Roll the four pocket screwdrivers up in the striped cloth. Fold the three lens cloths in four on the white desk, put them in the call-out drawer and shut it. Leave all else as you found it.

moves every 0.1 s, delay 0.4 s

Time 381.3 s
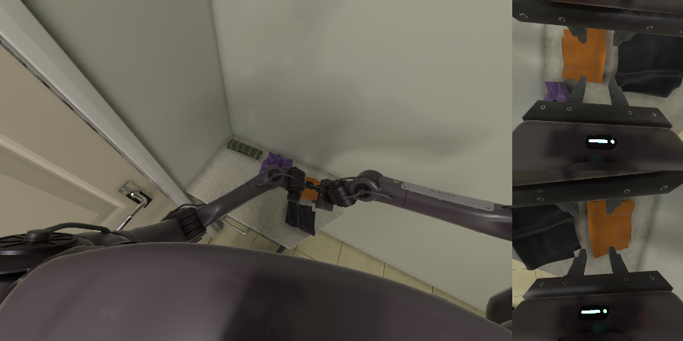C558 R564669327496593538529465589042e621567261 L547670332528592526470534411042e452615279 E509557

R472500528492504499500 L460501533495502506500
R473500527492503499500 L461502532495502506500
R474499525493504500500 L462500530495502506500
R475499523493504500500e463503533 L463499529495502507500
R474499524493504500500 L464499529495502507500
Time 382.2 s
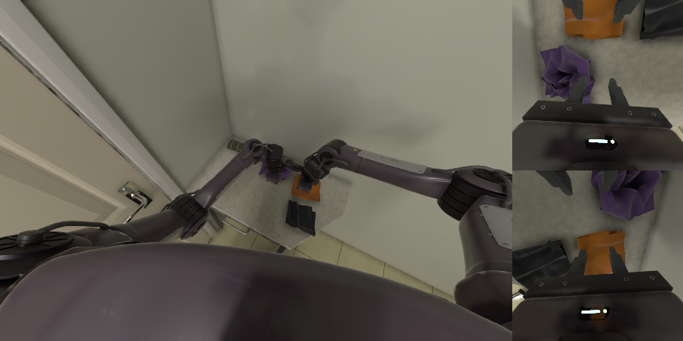C558 R549670343498597522536480591042e602571283 L523671352516598515463520409042e454610286 E509557

hold
hold
hold
R501499499
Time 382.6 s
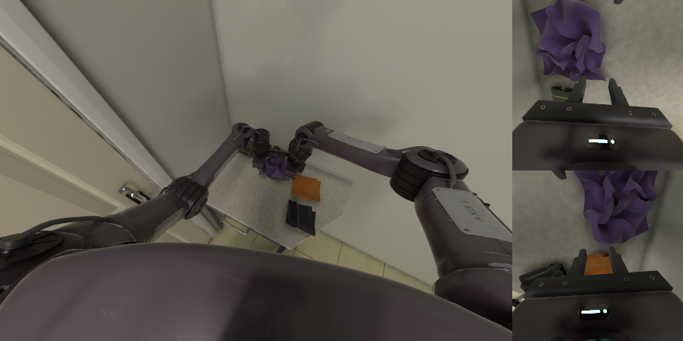C558 R538670354499599512541490590042e582572293 L508671365508599507458510410042e454602296 E509557

hold
hold
hold
hold
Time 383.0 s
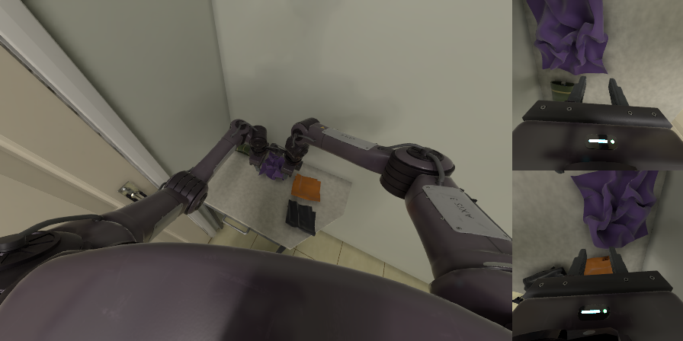C558 R536670356499599511542491590042e580572295 L506671367506600506458508410042e454601298 E509557

hold
R499506499498501500496 L502507500498497501500
R498513499495503501492 L503515501496494502500
R498516499494503502500 L504517502495494502500
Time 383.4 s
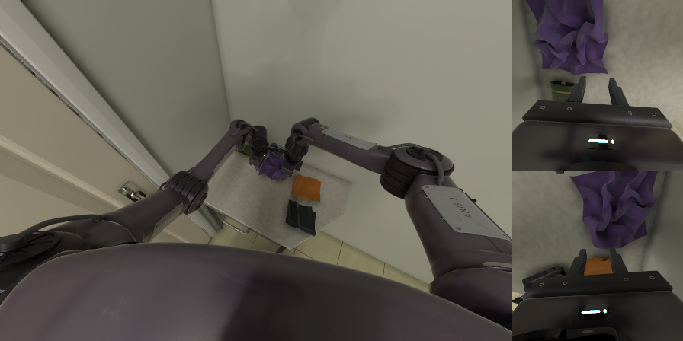C558 R536670356499599510542491590042e580572294 L506671367506600506458508410042e454601298 E509557

R499515499495503501500 L504516502495494501500
R499514499 L503513500497496501500
R500515498499501500500 L500511498
R500515497 L500510498
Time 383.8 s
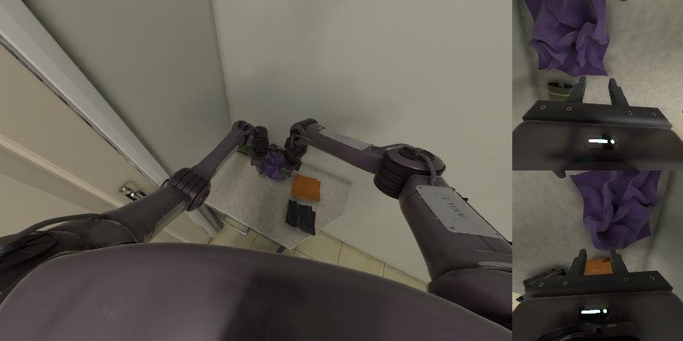C558 R536673356499600507544494590040e576574296 L507675367505600503462505408042e457598300 E509557

R499513498 L500509498
R500509499501500500500 L500506498
R501505499 L499503498
R501502498 L499501497
